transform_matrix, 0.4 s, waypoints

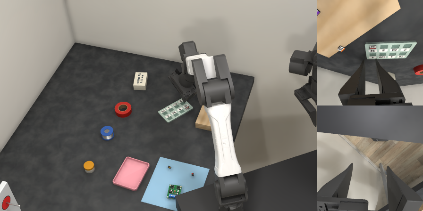R 224 -93 910, -10 -5 -99, -1 100 -5, 75. L 547 250 823, 47 12 -87, -32 95 -4, 24. Camera -657 665 2192, 65 -17 -74, -32 -95 -7
right matrix: -0.995 -0.006 -0.100 0.224 -0.001 0.999 -0.049 -0.093 0.100 -0.049 -0.994 0.910; gripper: 0.075
left matrix: -0.823 -0.319 0.470 0.547 -0.297 0.947 0.123 0.250 -0.484 -0.038 -0.874 0.823; gripper: 0.024

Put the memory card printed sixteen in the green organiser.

right matrix: -0.995 -0.008 -0.104 0.224 -0.002 0.998 -0.055 -0.093 0.104 -0.054 -0.993 0.910
left matrix: -0.795 -0.433 0.425 0.562 -0.444 0.892 0.078 0.233 -0.414 -0.127 -0.902 0.848
